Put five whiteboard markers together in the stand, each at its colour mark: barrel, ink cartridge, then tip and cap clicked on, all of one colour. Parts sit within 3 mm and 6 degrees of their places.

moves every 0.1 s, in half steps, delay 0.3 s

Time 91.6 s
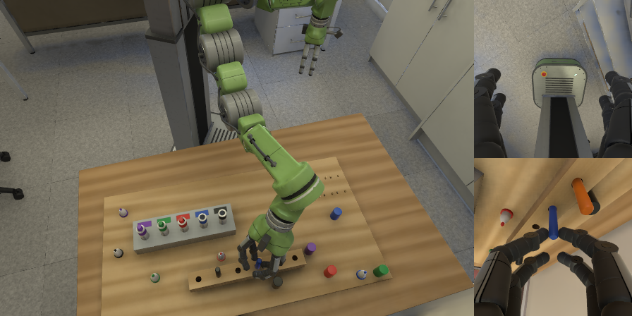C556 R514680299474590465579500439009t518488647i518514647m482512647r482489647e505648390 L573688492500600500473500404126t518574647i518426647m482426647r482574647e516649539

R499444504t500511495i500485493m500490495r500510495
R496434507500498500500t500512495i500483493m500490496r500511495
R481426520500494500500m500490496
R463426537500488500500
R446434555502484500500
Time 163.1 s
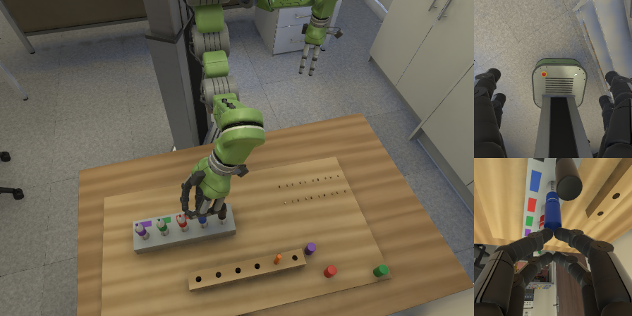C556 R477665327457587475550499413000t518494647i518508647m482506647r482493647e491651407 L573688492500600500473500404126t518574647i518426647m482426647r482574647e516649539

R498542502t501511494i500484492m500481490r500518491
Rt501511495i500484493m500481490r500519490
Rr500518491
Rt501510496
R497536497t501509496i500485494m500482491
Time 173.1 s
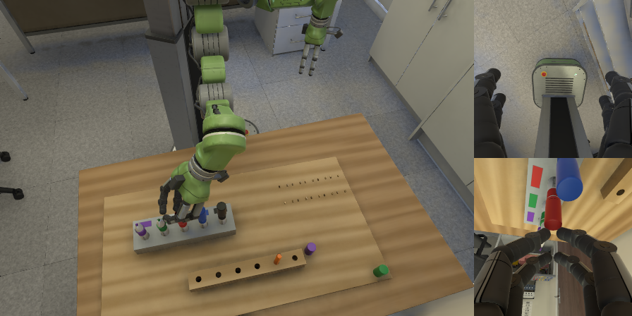C556 R465664325451583475550503413003t518492647i518511647m482507647r482492647e488654404 L573688492500600500473500404126t518574647i518426647m482426647r482574647e516649539

R500532502t500503499i500497499m500494498r500506498
R499540504t501508496i500491496m500488494r500512494
R500542502t501512494i500485493m500482491r500518491
Rt501512494i500484493m500481490r500519490
Rr500518491
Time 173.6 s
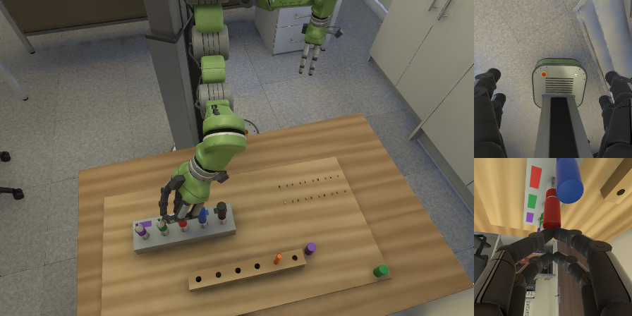C556 R465665325451583473549501413000t517495646i518507645m482506647r482494647e488656405 L573688493500600500473500404126t518574647i518426647m482426647r482574647e516649539

hold
R498536500m500482491
R498522500t501505497i500491497m500489494r500511494
R498504500t501496500i500501500m500501498r500499498
R500484498t501490501i500508502m500509500r500491500
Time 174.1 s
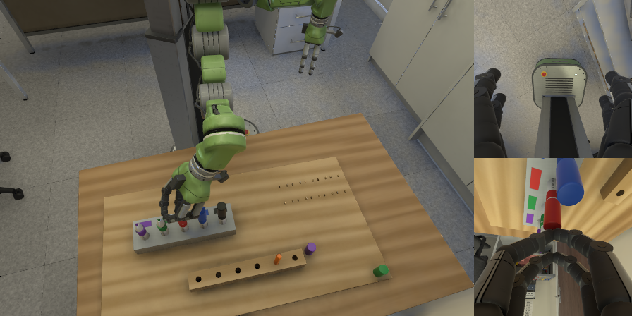C556 R465665325451583473550501413000t517496645i518506644m482505647r482494647e488656405 L573688493500600500473500404126t518574647i518426647m482426647r482574647e516649539

R509466498t501490501i500509502m500510500r500491500
R534460495500494502500
R563468494498488502500m500503500
R589482489495478503500t500494500i500507500m500507500r500493500
R600492484495468505500t500490500i500511500m500511500r500489500
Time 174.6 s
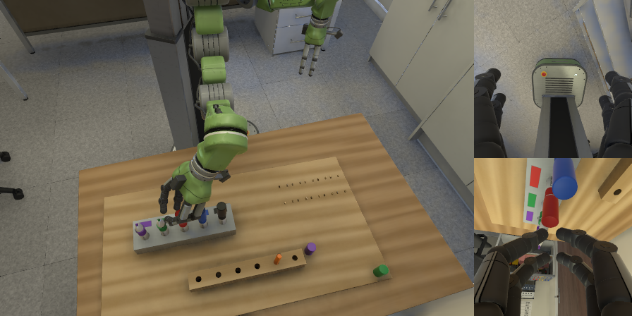C556 R468661324451584474551503414012t518485646i518514646m482514646r482486646e489652403 L572688492500600500473500404126t518574647i518426647m482426647r482574647e516649539

R605502481495464505500
R607506481495464505500
R604508483493464505500m500502500
R604510485493462503500
R604512485493462503500
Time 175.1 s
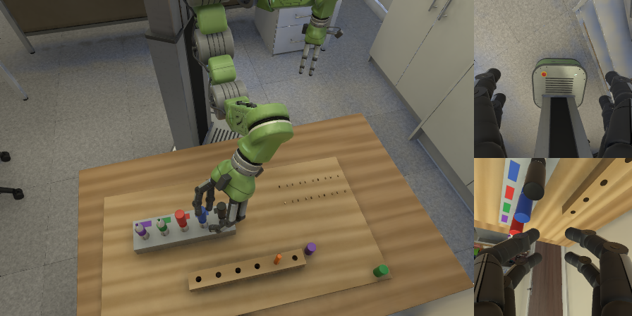C556 R494659319457580459571503430033t518475646i518525646m482525646r482475646e499653404 L573688492500600500473500404126t518574647i518426647m482426647r482574647e516649539

R604514485493464503500
R604516485492464500500
R604518485492462500500
R604520485492462500500
R602522484492462500500
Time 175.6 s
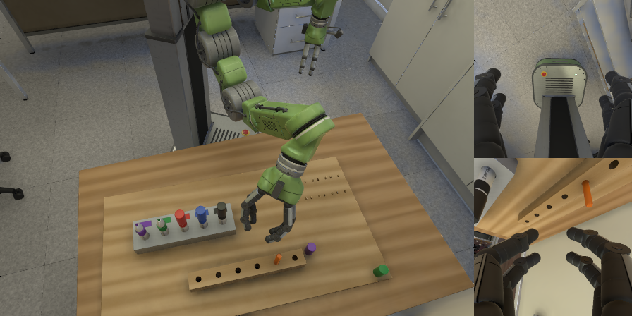C556 R522663314470576443590502456034t518475646i518525646m482526646r482474646e508656406 L573688492500600500473500404126t518574647i518426647m482426647r482574647e516649539

R602520484492462500500
R602522484492462500500
R600524484492462498500
R600526484492462498500
R600528484492462498500
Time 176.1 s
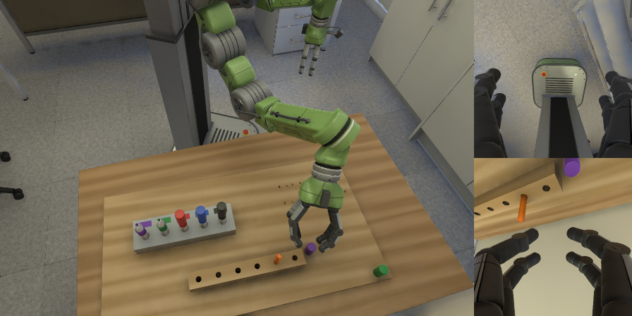C556 R550669308490572431599502488034t518475646i518525646m482526646r482474646e514657407 L573688492500600500473500404126t518574647i518426647m482426647r482574647e516649539

R600528484493462496500
R598530483493462496500
R596534485493462496500
R587538487493468496500
R577540487495476497500
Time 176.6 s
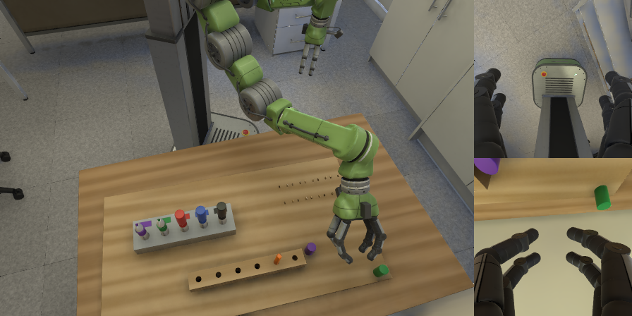C556 R577676304514568428598501520035t518475646i518525646m482526646r482474646e520654406 L573688492500600500473500404126t518574647i518426647m482426647r482574647e516649539

R554536490497486497500
R530530495
R508518500
hold
R497498503500498500500
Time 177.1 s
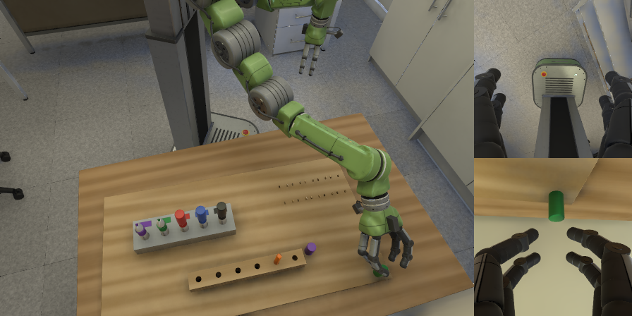C556 R595686301528565429593501537035t518475646i518525646m482526646r482474646e526649402 L573688492500600500473500404126t518574647i518426647m482426647r482574647e516649539

hold
hold
R502512492500500498500
R505528487498500498500
R503536488
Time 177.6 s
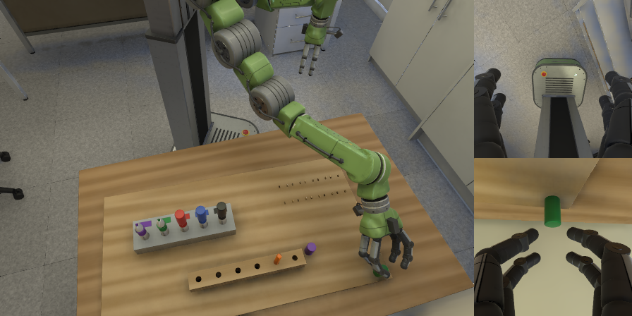C556 R596687301529565430592501538035t518475646i518525646m482526646r482474646e526649402 L573688492500600500473500404126t518574647i518426647m482426647r482574647e516649539

R501530496t500502500i500498500m500498500r500502500
R500514500t500508500i500492500m500492500r500508500
Rt500501500i500499500m500498500r500502500
R498494502t500504499i500493498m500492498r500508498
Rt500503500i500497500m500497500r500503500
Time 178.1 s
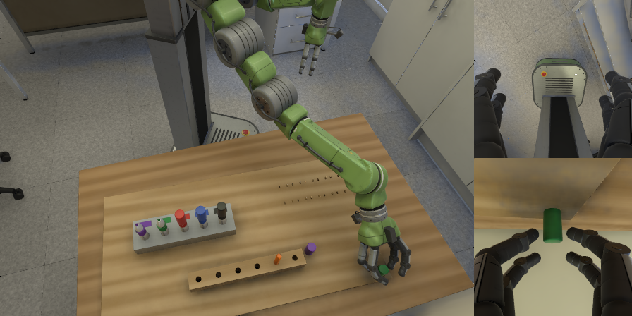C556 R597695298529564429592500538029t518478646i518523646m482523646r482477646e527646400 L573688492500600500473500404126t518574647i518426647m482426647r482574647e516649539

Ri500497501m500496501r500504501
R497494503t500498501i500502501m500497501r500503501
R493480505t500501499i500497499m500498499r500502499
R485464505500502500500t500508497i500489496m500491496r500509496
R459450507500508500500t500513496i500483494m500486494r500514494
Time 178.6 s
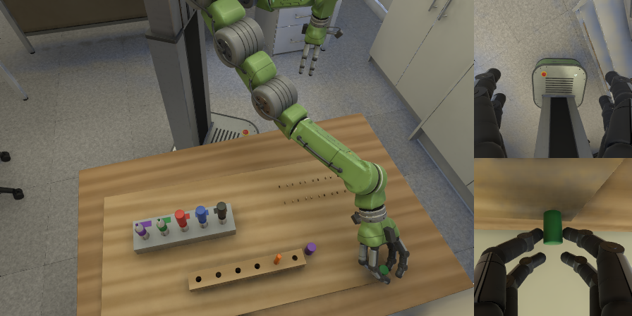C556 R597694298529564429592500538023t518481647i518520647m482517647r482483647e527646400 L573688492500600500473500404126t518574647i518426647m482426647r482574647e516649539

R433444513500514500500t500512496i500484494m500487495r500513495
R412446517500524500500
R403448519500530500500i500484494
R399452518500534502500
R398456518500534502500
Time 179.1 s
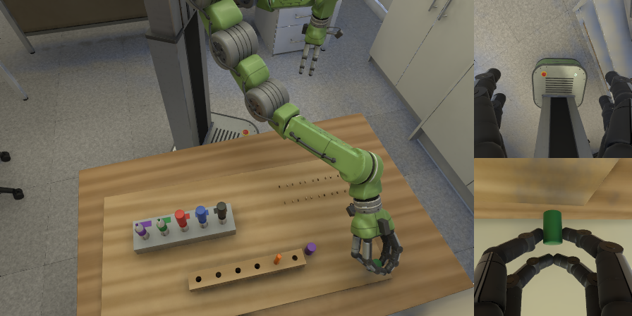C556 R584683300523564427596499529018t518483646i518517646m482506642r482494642e521654405 L573688492500600500473500404126t518574647i518426647m482426647r482574647e516649539

R396460517500536502500
R395462519500536502500
R395462519500536502500
R393464519500534502500
R393466519500534502500
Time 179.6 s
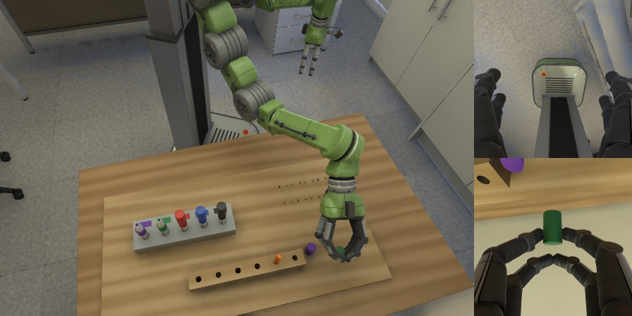C556 R558672304500564423600500501018t518483646i518517646m482506642r482494642e514659410 L573688492500600500473500404126t518574647i518426647m482426647r482574647e516649539

R393466519502536502500
R391468518502536502500
R391470518502536502500
R391472518500536502500
R391472520500536502500
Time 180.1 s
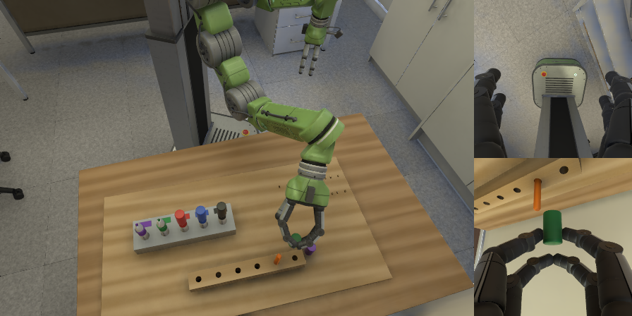C556 R530664309478564427596501471018t518483646i518517646m482506642r482494642e508661411 L573688492500600500473500404126t518574647i518426647m482426647r482574647e516649539

R391474520500536500500
R389476520502534500500
R389478518502534502500
R389480520502536502500
R389482520500536502500
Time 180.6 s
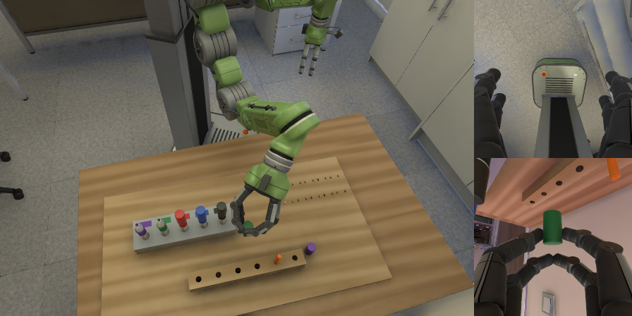C556 R502657314457565437583501444018t518483646i518517646m482506642r482494642e501661411 L573688492500600500473500404126t518574647i518426647m482426647r482574647e516649539

R389486520500536502500
R389492520502534502500
R391498520502532500500
R397508520500528500500
R408518516500522502500
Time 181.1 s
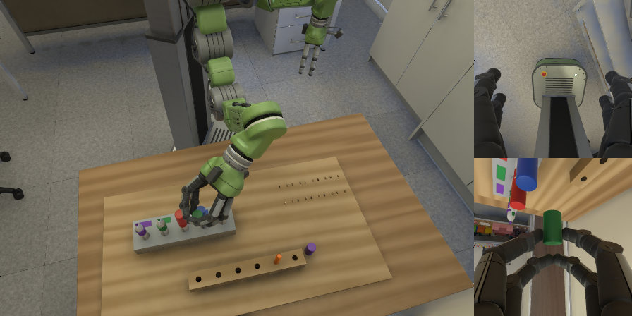C556 R473654319440564453563502422018t518483646i518517646m482506642r482494642e494660408 L573688492500600500473500404126t518574647i518426647m482426647r482574647e516649539

R438528512
R467530509500504500500
R488520506500502500500
hold
hold
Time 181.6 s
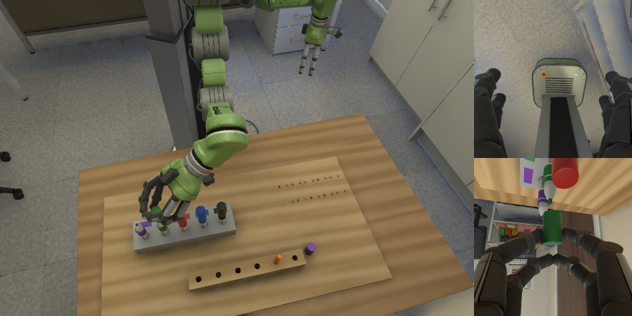C556 R454659322433565463550502414018t518483646i518517646m482506642r482494642e488662409 L572688492500600500473500404126t518574647i518426647m482426647r482574647e516649539

hold
R500498502498500500500
R502500502
R502504502498500500500
R500510502
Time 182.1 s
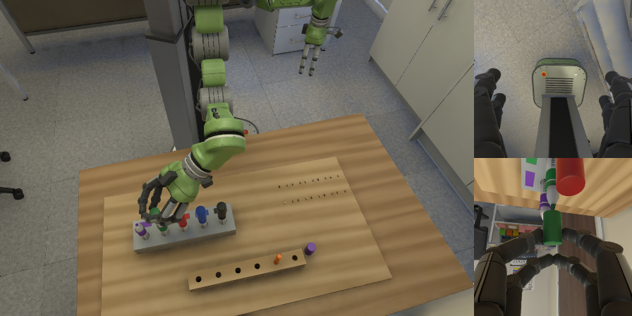C556 R453660322433564463550502413018t518483646i518517646m482506642r482494642e487662409 L573688492500600500473500404126t518574647i518426647m482426647r482574647e516649539

R498522502
R497530503
R499534504
R499532504t500509497i500488496m500496499r500504499
Rt500503499i500496499m500499500r500501500
